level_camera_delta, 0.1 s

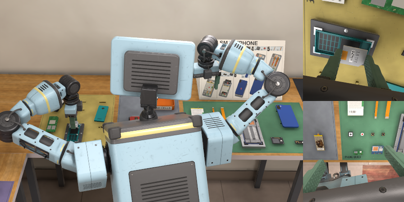R 244 1126 1525, 0 100 0, 97 0 24, 110. L -322 1309 1495, 0 100 0, -1 0 100, 43. Base. Camera 1370, 1 62 79, 100 -2 0

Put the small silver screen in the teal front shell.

R500500500 L498508491500501500498 B500500500
